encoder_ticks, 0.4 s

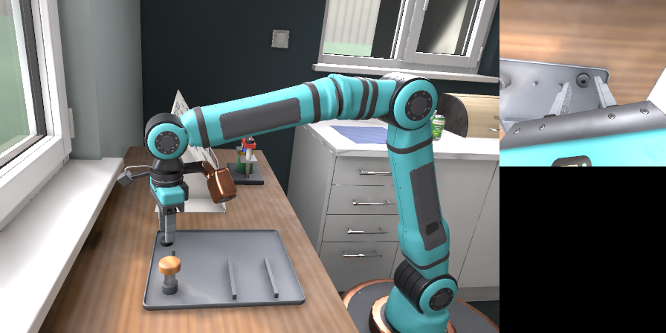R joints -5 17 87 0 76 167, 825 70 37, 0 0 -100, 31 -95 0, 43. Camera 784 800 473, -17 -92 -35, -98 16 8
1988,2246,3033,2046,2912,3951,43

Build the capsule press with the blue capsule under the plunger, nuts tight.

1989,2247,3041,2046,2902,3949,43
